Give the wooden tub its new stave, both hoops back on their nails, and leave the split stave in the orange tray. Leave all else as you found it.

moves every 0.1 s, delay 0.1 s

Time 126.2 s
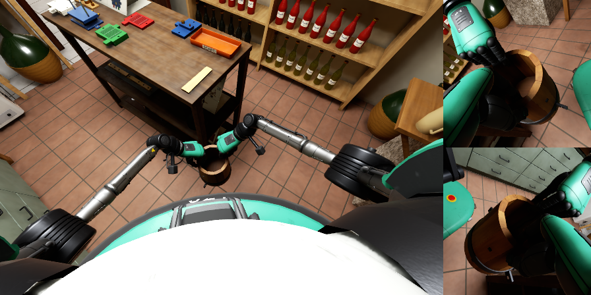C564 R505678329499600506406501465000t519538624i519559626m507545563r489543556l478542551e571592279 L477677317503599489407499464000t518464624i518442626m507455562r490457556l478458551e422598246 E492562

R500479499499500500500e494478498 L500479499e501475502
R500482499e493479498 L500483499e503476503
R500485500e495484498 L500486499e502482502
R500490500e496491498 L500490499e501488502
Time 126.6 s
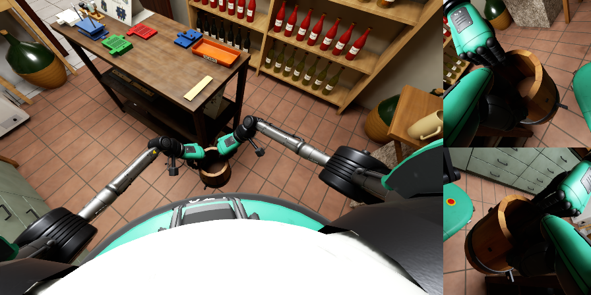C563 R505680330499600505406501466000t519538624i519559626m507545563r489543556l478542551e568593279 L476679318503599489407499464000t518464624i518442626m507455562r490457556l478458551e422598248 E492562

R500494499e499497498 L500494499e500495501
L500496500e499498501
Le499500501
hold
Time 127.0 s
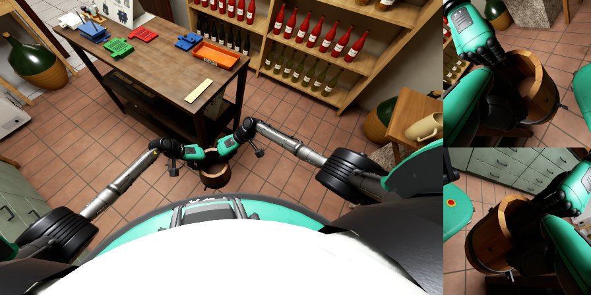C563 R505681330499600505406501465000t519538624i519559626m507545563r489543556l478542551e567593279 L476680319503599489407499464000t518464624i518442626m507455562r490457556l478458551e423597248 E492562

hold
R500492500 L500492499
R500486500 L500486499
R500476500 L500477500
R500468499 L500469500
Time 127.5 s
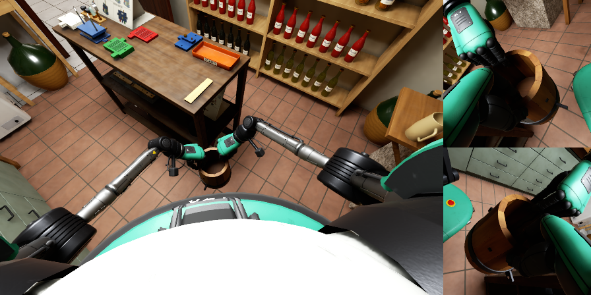C563 R505679330499600505406501465000t519538624i519559626m507545563r489543556l478542551e568592278 L476678318503599489407499464000t518464624i518442626m507455562r490457556l478458551e421597247 E492562

R500462499 L500462500
R500461499 L500460500
R500460500 L500460500
R500459500 L500460500499500500500
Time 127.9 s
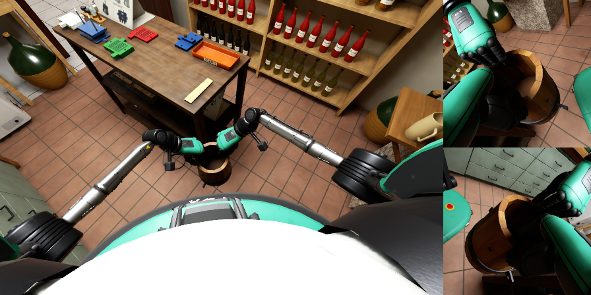C563 R505666330500600506406501466000t519538624i519559626m507545563r489543556l478542551e576591277 L476665319503599489407499464000t518464624i518442626m507455562r490457556l478458551e416595246 E492562

R500459500 L501460501
R500460500 L501460501
R500460500 L501461500
R499460500 L500461500
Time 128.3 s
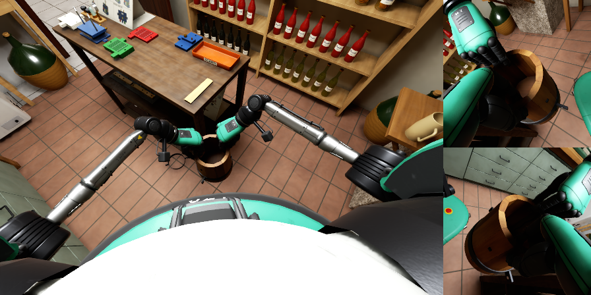C563 R505651330500600506406502466000t519537624i519559626m507545563r489543556l478542551e582588278 L476649319503599489407499464000t518464624i518442626m507455562r490457556l478458551e411593246 E492562

R499460499 L500460500
R499460499 L500460500
R500460499 L501460500
R500460500 L501460500
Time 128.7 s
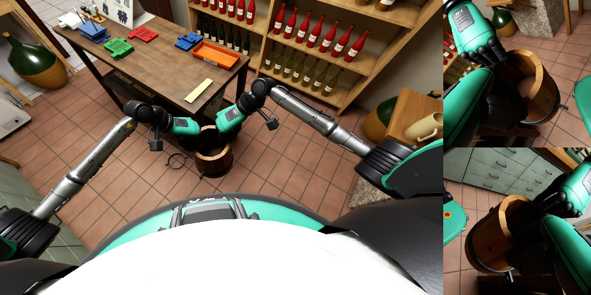C563 R505635330500600506406502466000t519537624i519559626m507545563r489543556l478542551e585585280 L476634319503599489407499464000t518464624i518442626m507455562r490457556l478458551e408591247 E492562

R499460501 L501460502
R499462503 L500462503
R497466507 L498466507
R495471512 L496471512
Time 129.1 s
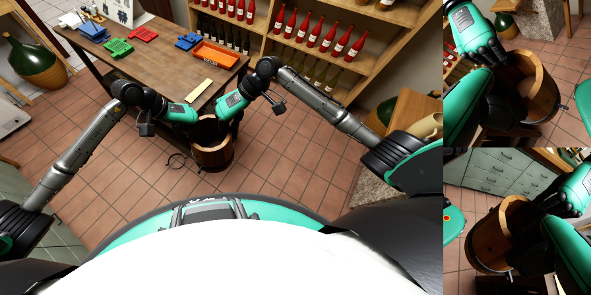C563 R505620331499600506406501465000t519537624i519559626m507545563r489543556l478542551e587581283 L476619319503599488407499464001t518464624i518442626m507455562r490457556l478458551e406588251 E492562

R493476518 L494476518
R492480522 L493480523
R490483526 L491483526
R489485528 L490485528
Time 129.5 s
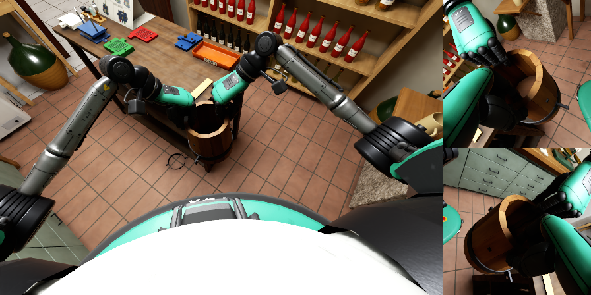C563 R503611337499600505406501465000t519537624i519559626m507545563r489543556l478542551e583579289 L474610326503599488407499464001t518464624i518442626m507455562r490457556l478458551e407585258 E492562

R489486527 L490486527
R491487525 L491487525
R493489519 L493490519
R495492512 L496493512
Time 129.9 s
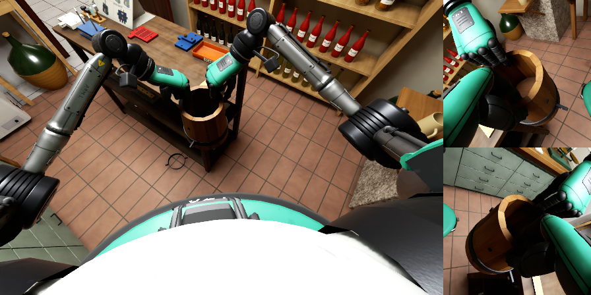C563 R499606348499600505406501465000t519537624i519559626m507545563r489543556l478542551e575575296 L470605337503599488407499464001t518464624i518442626m507455562r490457556l478458551e409581266 E492562

R498495505 L499495505
hold
hold
hold
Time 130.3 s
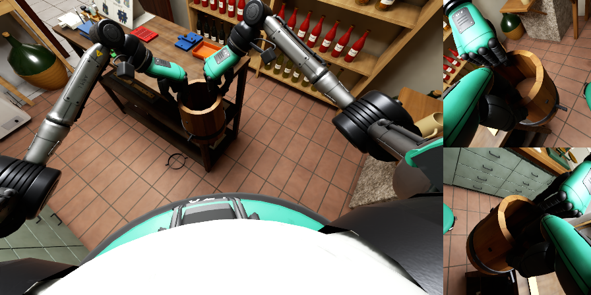C563 R498605352499600505406501465000t519537624i519559625m507545563r489543556l478542551e572573298 L469603340503599488407499464001t518464624i518442626m507455562r490457556l478458551e410579268 E492562

hold
L500498499 B501498502
B504494508
R500497499 B508486516
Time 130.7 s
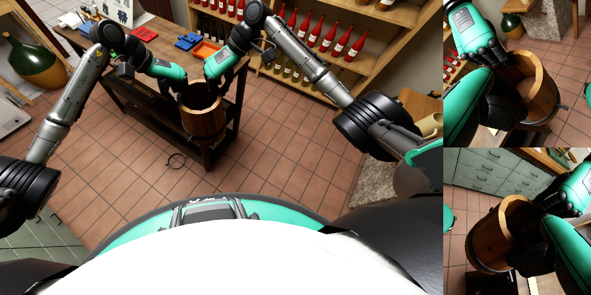C563 R498605352499600505406501465000t519537624i519559625m507545563r489543556l478542551e572573299 L469603340503599488407499464001t518464624i518442626m507455562r490457556l478458551e410580268 E492562

B512479525
B517471533
B522465542
B526458549
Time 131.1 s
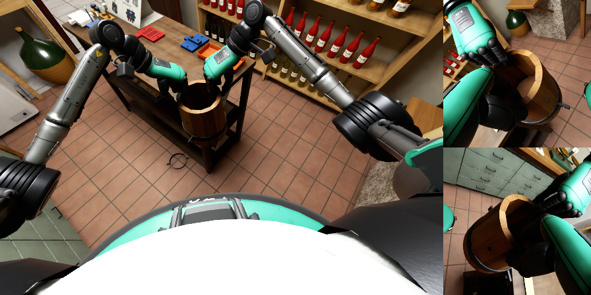C563 R498604352500600505406501465000t519537624i519559625m507545563r489543556l478542551e572573299 L469603341503599488407499464001t518464624i518442626m507455562r490457556l478458551e410580269 E492562

B529453556
B532448562
B535444567
B538441571
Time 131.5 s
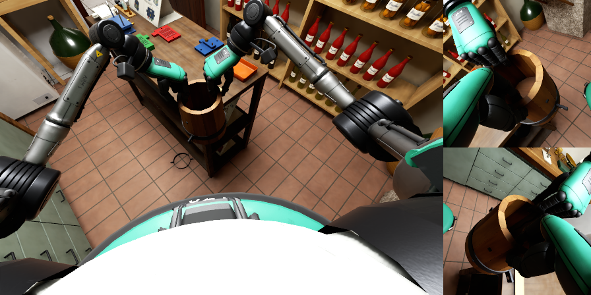C563 R498604352499600505406501465000t519537624i519559625m507545563r489543556l478542551e572573299 L469603340503599488407499464001t518464624i518442626m507455562r490457556l478458551e410580269 E492562

B540438574
B542437577
B542436577
B542436577
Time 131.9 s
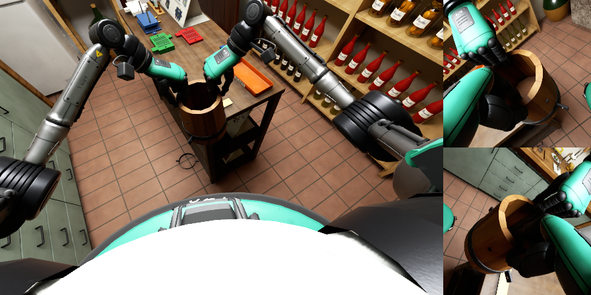C563 R497604352499600505406501465000t519537624i519559625m507545563r489543556l478542551e572573299 L469603340503599488407499464001t518464624i518442626m507455562r490457556l478458551e409580269 E492562

B540437576
B539439574
B537442570
Lt500481493 B535445566
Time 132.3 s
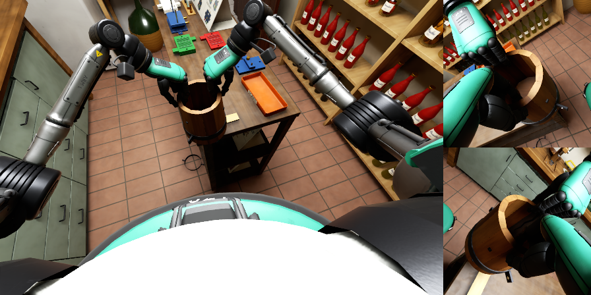C563 R497605352499600505406501465000t519537624i519559625m507545563r489543556l478542551e571573299 L469603340503599488407498464001t518464624i518442626m507455562r490457556l478458551e409580268 E492562

B532449560
B529454554
B525460547
B520466540
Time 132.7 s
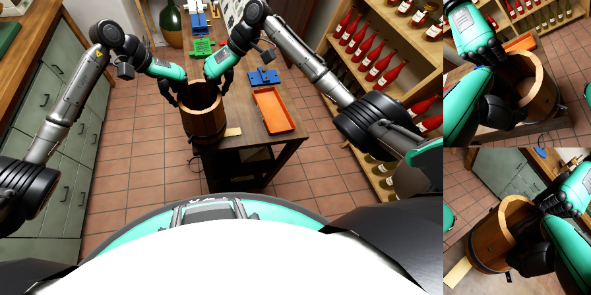C563 R497605351499600505406501465000t519537624i519559625m507545563r489543556l478542551e571573298 L469603340503599488407498464001t518464624i518442626m507455562r490457556l478458551e409580268 E492562

B515473532
B511481523
B507488514
hold
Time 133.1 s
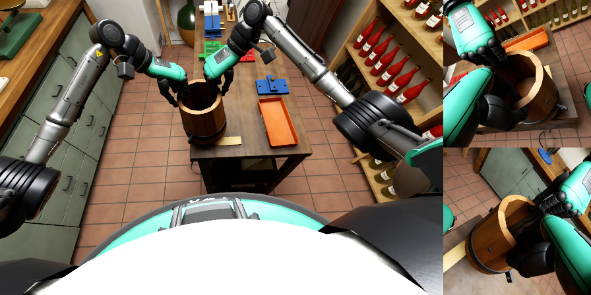C563 R497605351499600505406501465000t519537624i519559625m507545563r489543556l478542551e571573298 L469604340503599488407498464001t518464624i518442626m507455562r490457556l478458551e409580268 E492562

hold
hold
hold
hold
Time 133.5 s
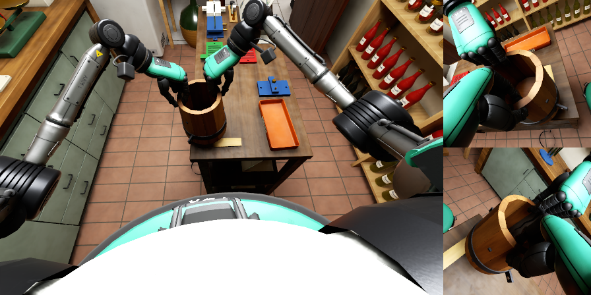C563 R498605352499600505406501465000t519537624i519559625m507545563r489543556l478542551e572573299 L469603340503599488407499464001t518464624i518442626m507455562r490457556l478458551e410580268 E492562

hold
R503499503 L503498503
R504499506 L504499507
R508500513 L508500513500500501500
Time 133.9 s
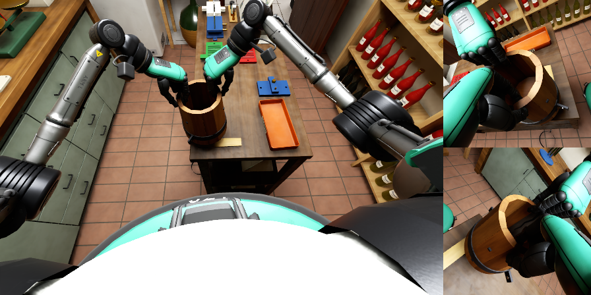C563 R498605352499600505406501465000t519537624i519559626m507545563r489543556l478542551e572573298 L469603341503599488407499464001t518464624i518442626m507455562r490457556l478458551e410579268 E492562

R511501520499500501500 L511501519
R515502525 L515501524499500501500
R516503527499500501500 L516502527
R516503527500500501500 L516502527499500501500
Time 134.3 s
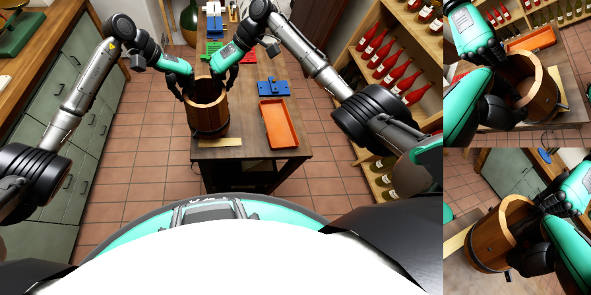C563 R502606359498600504406500465000t519537624i519559626m507545563r489543556l478542551e570570301 L473605348502599487407497464001t518464624i518442626m507455562r490457556l478458551e416577275 E492562

R516503526500500501500 L515502526
R516502526500500501500 L515501526500500501500
R516502526 L514501525
R513504523500500501500 L512503522500500501500
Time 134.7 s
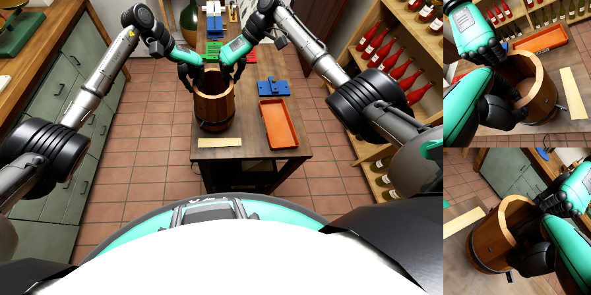C563 R508609370497600503406498465000t519537624i519559626m507545563r489543556l478542551e565565305 L480606359501599485407496464000t518464624i518442626m507455562r490457556l478458551e425571284 E492562

R511507518 L510506517
R507510510 L506511510
R503512503 L502513503
R500512499 L499512499
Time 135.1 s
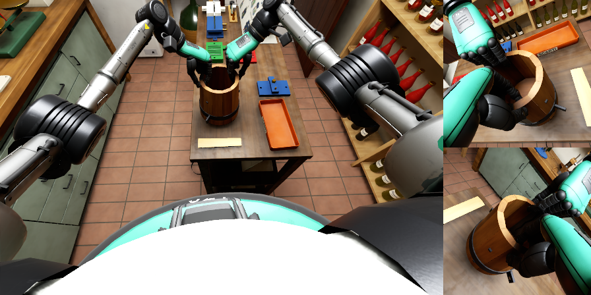C563 R512612378496600502406497465000t519537624i519559626m507545563r489543556l478542551e557558309 L484610367500599484407495464000t518464624i518442626m507455562r490457556l478458551e434566289 E492562

R500509498 L499509498
R500505499 L499506499
R501504500 L499504499
R501502500 L499502499
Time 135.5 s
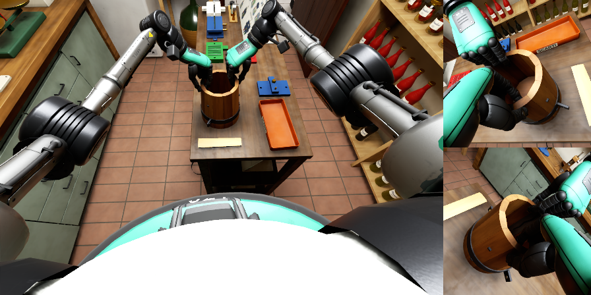C563 R512617378496600502406497465000t519537624i519559626m507545563r489543556l478542551e556558309 L484615367500599485407495464000t518464624i518442626m507455562r490457556l478458551e435567289 E492562

L499501499
R500499499
hold
hold
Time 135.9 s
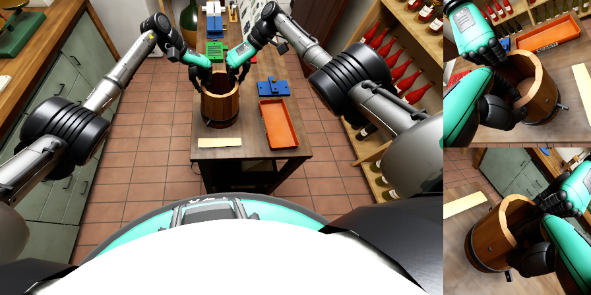C563 R512618378496600503406497465000t519537624i519559626m507545563r489543556l478542551e555558310 L484615367500599485407495464000t518463624i518441626m507455562r490457556l478458551e435567289 E492562

R500501499t502514495i500484494 L499502498t501486495i501515494
Rt500505499i499495499 Lt500495498i500505498
Rt500499500i500501500 Lt500501500i500499500
Rt500499500i501501500 L499502499t500502500i500499500
Rt500498500i501502500 Lt500502500i500499500
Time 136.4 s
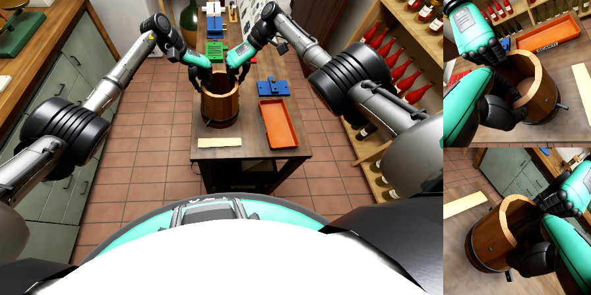C563 R512618378496600503406497465001t518536624i518560626m507545563r489543556l478542551e554558310 L484615367500599485407495464001t518464624i518440626m507455562r490457556l478458551e435567290 E492562

R500500500t501498500i501502500 Lt500503500i500499500
Rt500493500i500506500m500500502r500499501l500499501 Lt500506500i500496499m500501502r500501501l500501501
Rt498488500i498511500m500499505r500500503l500500503 Lt499511500i499489499m500501506r500502504l500500503
Rt497488500i497510500m500500506r500499504l500499504 Lt498512500i498489499m500501508r500501503l500501504
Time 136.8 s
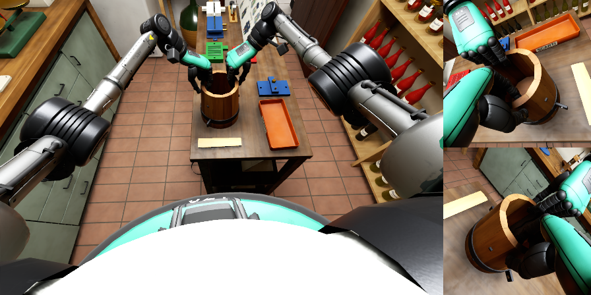C563 R513618378496600502406497465006t519533624i519563626m507545563r489543556l478542551e554558310 L484616367500599485407495464006t518467624i518437626m507455563r490457556l478458551e435567289 E492562

Rm500500506r501497505l501498506 Lm500501507r500501507l501502506
Ri498502500m500500506r500498506l501498503 Li498498500m500500506
Rr500499505 Ll500500502
Rt499499500m500499503l500500502 Lt499501500r500500502l500500502
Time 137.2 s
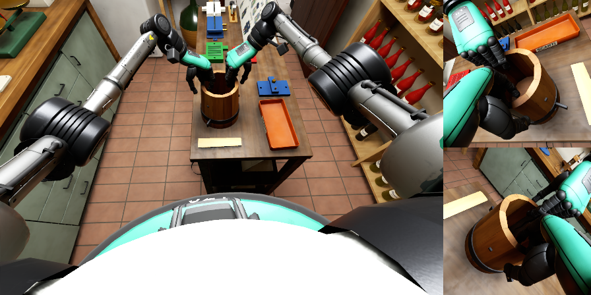C563 R513618378496600502406497465022t516521624i516573626m507544571r490540562l478540557e554558310 L484616367500599485407495464022t516479624i516427625m507457572r490459563l478460557e435567289 E492562

Rr500500502 Lr500500502
hold
R500496500l501500501 L500496500
R500492500 L500492500
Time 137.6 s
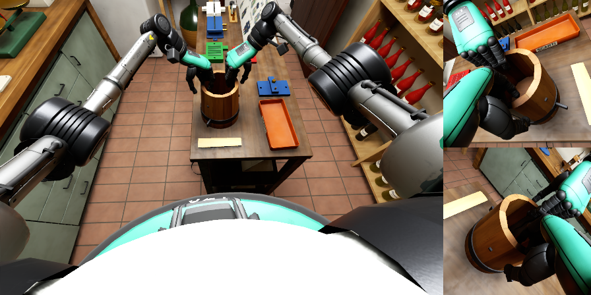C563 R513618378496600502406497465023t515521624i515573626m507543574r490540566l478540559e554558310 L484616367500599485407495464023t515479624i515427625m507456574r490459566l478460559e435567289 E492562

R500485499 L500485500
R500480499l500499501 L500480499m499500501
R501476497 L500476497
R504476493 L498475493
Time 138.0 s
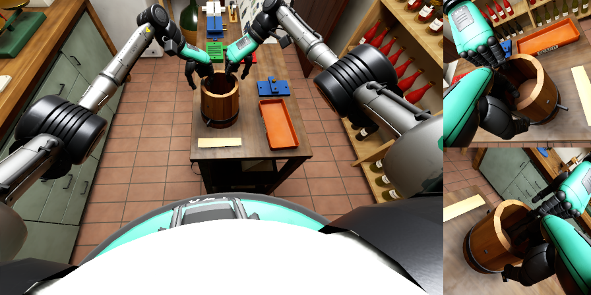C563 R513612378496600503406497465023t515521624i515573626m507543574r490540566l479539559e557558309 L484610367500599485407495464023t515479624i515427625m506456574r490459566l478460559e433566290 E492562

R511478483499500500500 L494477482
R518481473 L490480469
R523483466e546518479 L488483461e472521478
R523483464 L487483459e474518477
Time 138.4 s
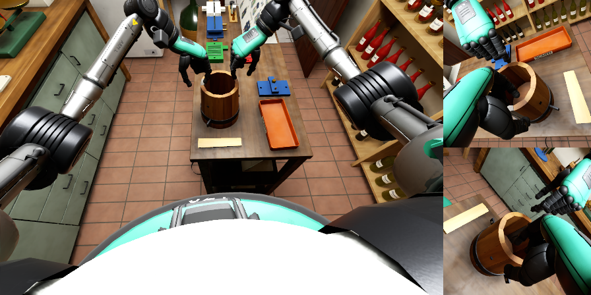C563 R518603370496600503406497465023t515521624i515573626m507543574r490540566l478539560e568563305 L481601358500599486407495464023t515479624i515427625m506456574r490459566l478460559e426569286 E492562

R523483466 L488484461e477514479
R520485469 L489486465
R515490477 L491490474
R510494486 L494493483
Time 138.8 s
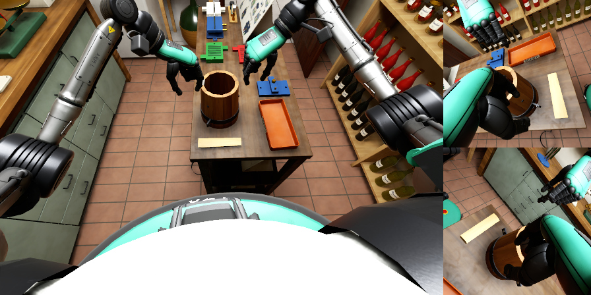C563 R526597358496600503406498465023t515521624i515573626m507543574r490540566l478539560e584568297 L476595344500599486407495464023t515479624i515427625m506456574r490459566l478460559e416575277 E492562

R505497494 L497497493
L499499498
hold
hold
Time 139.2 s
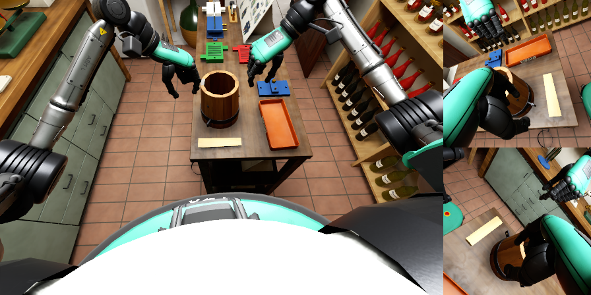C563 R529596355496600502406497465023t515521624i515573626m507543574r490540566l478539560e588568294 L475594340500599485407495464023t515479624i515427625m506456574r490459566l478460559e413576275 E492562

hold
B500501499
B498504496
B496509491
B494514486
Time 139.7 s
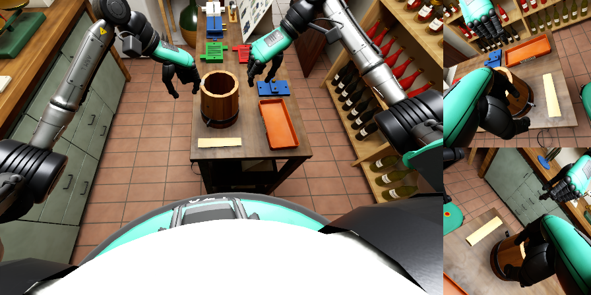C563 R528596355496600502406497465023t515521624i515573626m507543574r490540566l478539560e588568294 L475594340500599485407495464023t515479624i515427625m506456574r490459566l478460559e413576275 E492562

B492518481
B489523476
B488528471
B486532467
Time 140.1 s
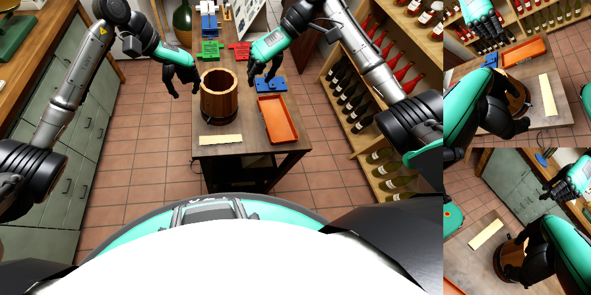C563 R528596355496600502406497465023t515521624i515573626m507543574r490540566l478539560e588568294 L475594340500599485407495464023t515479624i515427625m506456574r490459566l478460559e413576275 E492562

B485536463
B483540459
B482543455
R498499499 B481546452
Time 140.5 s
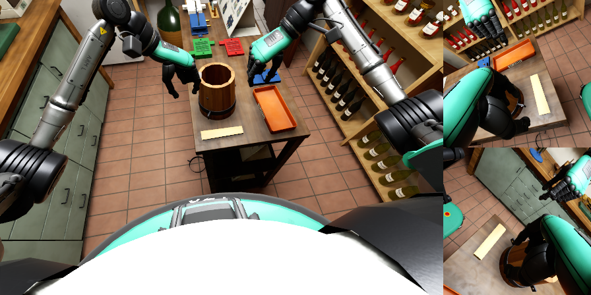C563 R528596355496600502406497465023t515521624i515573626m507543574r490540566l478539560e588568294 L475594340500599485407495464023t515479624i515427625m506456574r490459566l478460559e413576275 E492562

B480549450
B479551448
B479552446
B479554444
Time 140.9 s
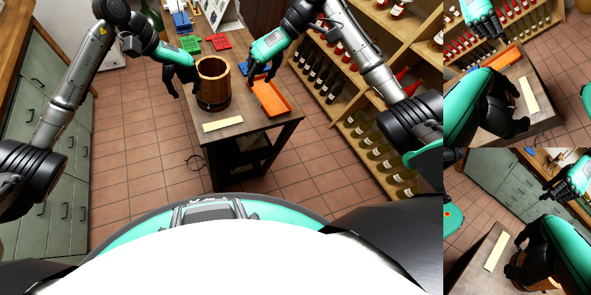C563 R528596355496600502406497465023t515521624i515573626m507543574r490540566l478539560e588568294 L475594340500599485407495464023t515479624i515427625m506456574r490459566l478460559e413576275 E492562

B478555444
B477555444
B478554444
B478554444
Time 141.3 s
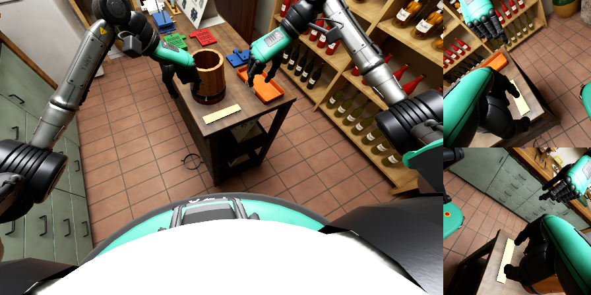C563 R528596355496600502406497465023t515521624i515573626m507543574r490540566l478539560e588568294 L475594340500599485407495464023t515479624i515427625m506456574r490459566l478460559e413576275 E492562

B479553445
B479551447
B480549450
B481547452
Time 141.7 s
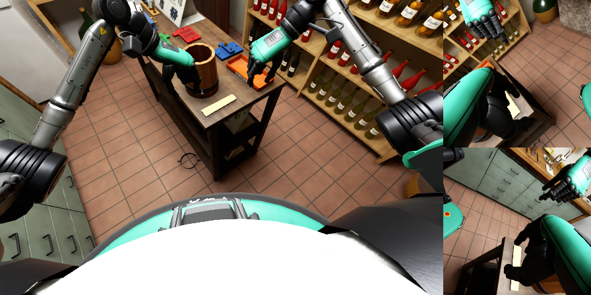C563 R528596355496600502406497465023t515521624i515573626m507543574r490540566l478539560e588568295 L475593341500599485407495464023t515479624i515427625m506456574r490459566l478460559e413576275 E492562

B482544455
B483540458
B484537462
B486533465
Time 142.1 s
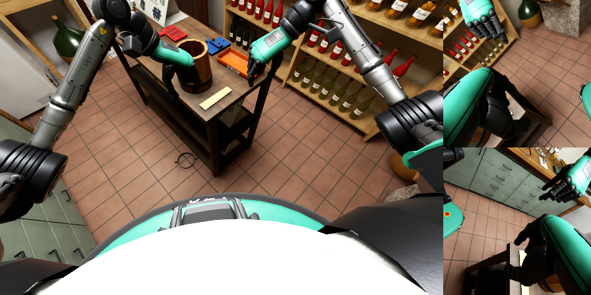C563 R528596355496600502406497465023t515521624i515573626m507543574r490540566l478539560e589568295 L475593341500599485407495464023t515479624i515427625m506456574r490459566l478460559e414576275 E492562

B487529470
B489524475
B491520480
B494515484
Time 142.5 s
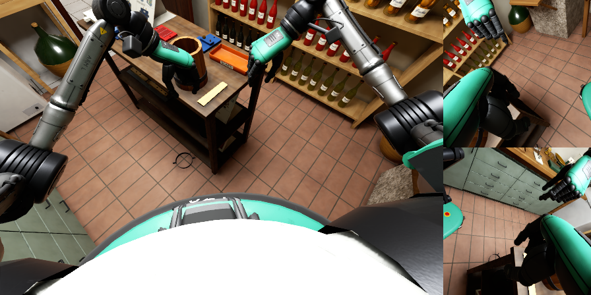C563 R528596355496600502406497465023t515521624i515573626m507543574r490540566l478539560e589568295 L475593341500599485407495464023t515479624i515427625m506456574r490459566l478460559e414576275 E492562

B496510489
hold
hold
hold
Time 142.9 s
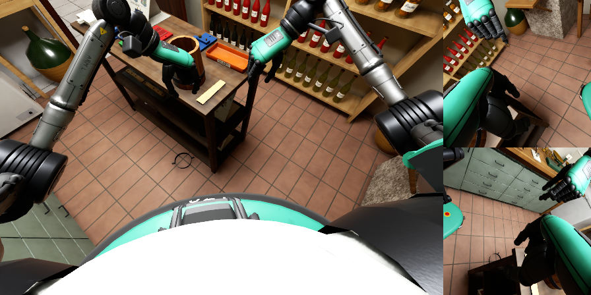C563 R528596355496600502406497465023t515521624i515573626m507543574r490540566l478539560e589568295 L475594341500599485407495464023t515479624i515427625m506456574r490459566l478460559e414576275 E492562

hold
hold
hold
R498502500499502500500 L499504501499499499500
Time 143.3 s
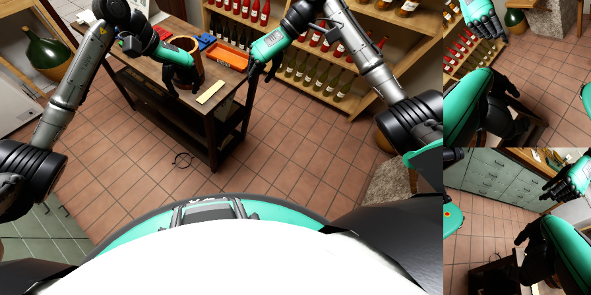C563 R528596355496600502406497465023t515521624i515573626m507543574r490540566l478539560e588568294 L475594340500599485407495464023t515479624i515427625m506456574r490459566l478460559e413576275 E492562

R498506501497505500500 L500509503499498498500
R497513501494509500500 L500518505498496497500
R495518502492513499500 L500525507497494495500
R493522501491516499500 L499530507495493495500
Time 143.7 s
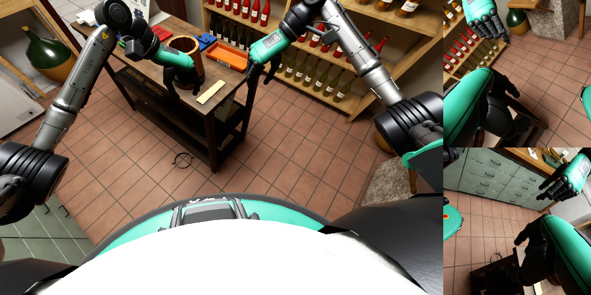C563 R527598355496600498404496471023t515521624i515573626m507543574r490540566l478539560e587569294 L475597342503599484408497462023t515479624i515427625m506456574r490459566l478460559e413577274 E492562

R492523501491517499500 L498531506495492495500
R492523501490517499500 L497532505496492495500
R493523501490517499500 L497532504497492495500
R493523500490517499500 L497532504497493496500
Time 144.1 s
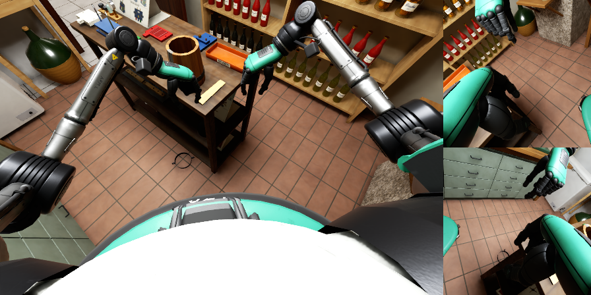C563 R525608355496599485400495494023t515521624i515573626m507543574r490540566l478539560e586573293 L475609344512597478412500452023t515479624i515427625m506456574r490459566l478460559e415581271 E492562

R493524499490517500500 L497532502497493497500
R493524499490516499500 L496532501497492497500
R494525499490516499500 L495532500496492497500
R493525498490516499500 L495532499496493497500
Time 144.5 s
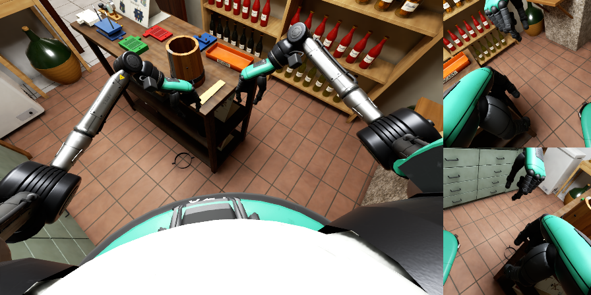C563 R522617355491596472402497519023t515521624i515573626m507543574r490540566l478539560e583576291 L474623345520595475417502444023t515479624i515427625m506456574r490459566l478460559e416585267 E492562

R493525498490517499500 L495532497497493498500
R494525498490517499500 L494532496497493499500
R494525497490517499500 L494532495497493499500
R494526496490516499500 L494531494497493499500
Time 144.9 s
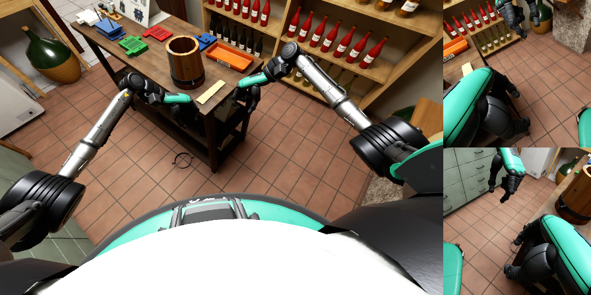C563 R519627354485591461409502541023t515521624i515573626m507543574r490540566l478539560e581580288 L472636344525592472424501436023t515479624i515427625m506456574r490459566l478460559e418588264 E492562

R494526496490516499500 L494531493497493499500
R495526495490516499500 L494531493497493499500
R495526495490517499500 L494531492497493500500e506508491
R495526494489517498500 L493530490497493500500e506508490
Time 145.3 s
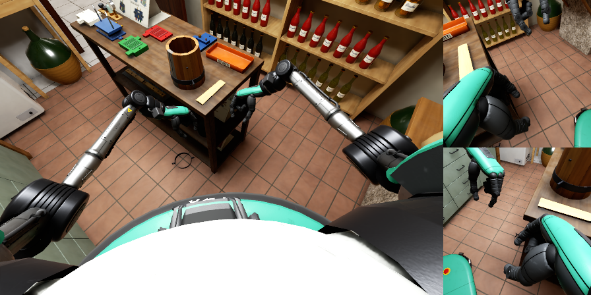C563 R516638352476584452420511559023t515521624i515573626m507543574r490540566l478539560e579584286 L470648342530591470430499428023t515479624i515427625m506456574r490459566l478460559e419590261 E492562

R495526494489516498500 L493530489497494500500
R495527493490516499500 L493530488497494501500
R496528492490517499500 L493529488497494501500
R497528491490517499500 L493529487497494501500
